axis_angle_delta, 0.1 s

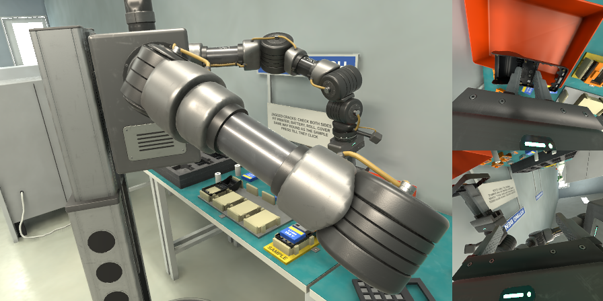R 442 -117 212, 0 100 0, -100 0 0, 110. L 591 -13 129, 15 7 -99, -91 -38 -17, 26. Base. Camera 65 -804 553, 18 92 -34, 97 -22 -8

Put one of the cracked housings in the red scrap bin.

right position: -0.2 0.1 0.1; rotation: -0.21 -0.98 0.02 0.1
left position: -0.1 0.1 0.1; rotation: -0.48 -0.87 -0.04 0.2; gripper: 1.7
base: 0.7 0.0 -1.1
